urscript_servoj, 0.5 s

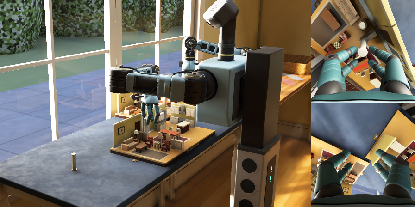R joints 86 81 -70 115 -84 104 94, 401 -361 200, 0 0 -100, -50 86 0, 57, tips 19 -36 131, 19 37 131, -19 36 131, -19 -36 131. L joints 93 20 -95 104 -87 87 47, 397 9 106, -2 2 -100, 81 -59 -3, 24, tips 19 20 131, 19 -20 131, -19 -19 131, -19 20 131. Torso joints 645. Base. Camera -562 1486 671, 51 -82 -27, -84 -54 1
servoj([1.4923, 1.4170, -1.2233, 2.0048, -1.4676, 1.8137, 1.6425]) # right
rq_move(126) # right
set_thumb([0.019, -0.036, 0.131]) # right
set_index([0.019, 0.037, 0.131]) # right
set_middle([-0.019, 0.036, 0.131]) # right
set_ring([-0.019, -0.036, 0.131]) # right
servoj([1.6162, 0.3523, -1.6532, 1.8111, -1.5266, 1.5173, 0.8220]) # left
rq_move(200) # left
set_thumb([0.019, 0.020, 0.131]) # left
set_index([0.019, -0.020, 0.131]) # left
set_middle([-0.019, -0.019, 0.131]) # left
set_ring([-0.019, 0.020, 0.131]) # left
set_torso([0.645])
set_base([0.000, 0.000, 0.0000])

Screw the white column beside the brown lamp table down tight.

rq_move(125) # right
set_index([0.019, 0.036, 0.131]) # right
set_middle([-0.019, 0.037, 0.131]) # right
servoj([1.6337, 0.3621, -1.6743, 1.7432, -1.5041, 1.4682, 2.0309]) # left
rq_move(199) # left
set_index([0.019, -0.021, 0.131]) # left
set_ring([-0.019, 0.019, 0.131]) # left
